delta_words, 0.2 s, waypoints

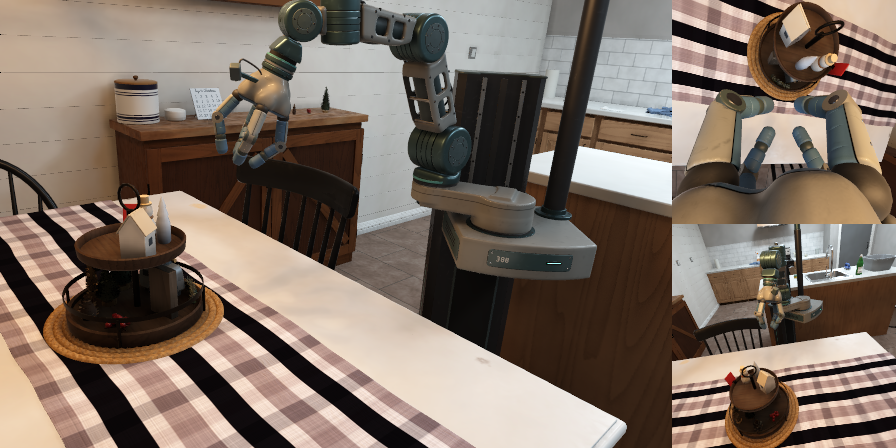R -169 216 974, -40 91 -9, -18 2 98, 43, tips 0 -31 157, 32 0 158, 0 31 158, -31 0 158. Camera 544, 2 34 94, 100 -6 0

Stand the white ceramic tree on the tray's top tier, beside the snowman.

R right 4 tipaway 0 open 1t500500500i500500500m500500500r500500500
